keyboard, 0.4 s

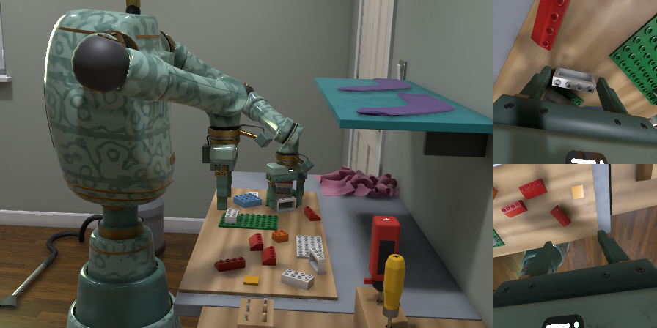R -37 362 1100, 1 100 0, -6 0 -100, 75. L 128 515 1526, 1 100 1, -91 1 -42, 78. Base. Camera 551, 1 25 97, 100 -2 0

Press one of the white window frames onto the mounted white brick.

L> f2
